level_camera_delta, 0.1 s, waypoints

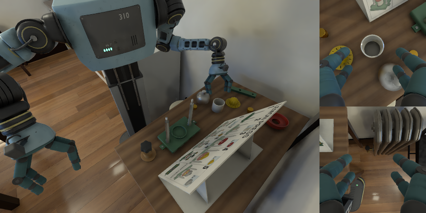R -280 359 128, 29 86 -41, -81 0 -59, 69, tips 19 -43 131, 19 42 131, -19 43 131, -19 -42 131. L 263 518 575, 4 85 -53, -100 0 -9, 78, tips 19 47 131, 19 -47 131, -19 -47 131, -19 47 131. Base. Camera 620, -5 73 68, 100 7 0

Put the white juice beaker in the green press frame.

R500500500501500500499t500500500i500501501m500500500r500499501 L501504498500500500499t500500500i500501500m500501500r500501500 B500500500
